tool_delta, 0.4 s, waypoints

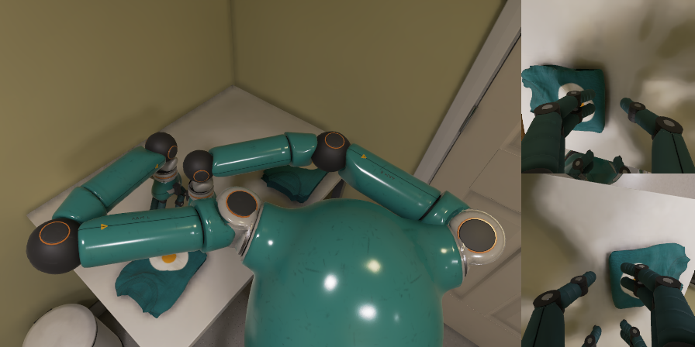R -148 766 466, -7 99 -12, -53 -13 -84, 34, tips 0 -26 145, 12 25 147, -12 25 147. L -247 770 530, -8 99 -11, 53 13 84, 35, tips 0 26 145, 12 -26 146, -12 -26 147. Base. Camera 1646, 0 75 66, 100 -1 0

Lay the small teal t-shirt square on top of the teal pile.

R496507503500500500499t500500500i500500500m500499500 L501500501500500500499t500500500i500501500m500501500 B500500500
